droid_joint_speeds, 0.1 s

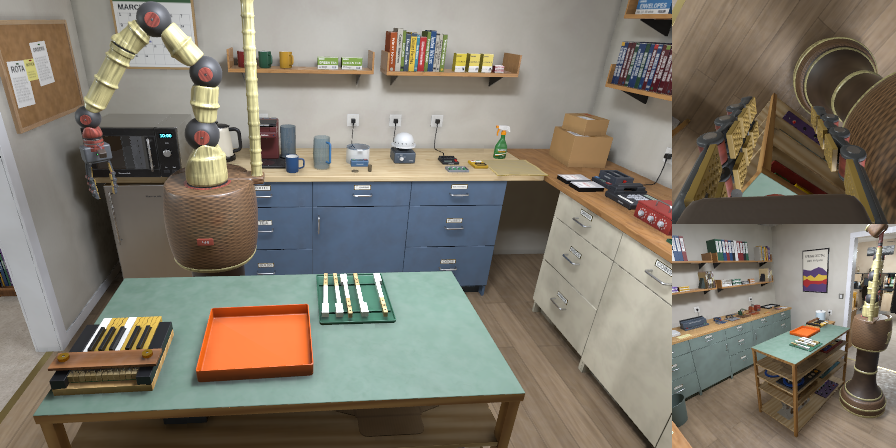R joints 82 -9 40 115 -2 34 60, 78 -379 244, -2 0 -100, -64 77 1, 55. Torso joints 399. Base. Camera 1715 334 853, -90 10 -42, 10 100 2

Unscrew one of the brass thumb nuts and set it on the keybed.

[-0.75, 0.10, 0.04, -0.08, 0.01, -0.10, 1.01, 0.73, 0.000, 0.000, 0.000, 0.00]
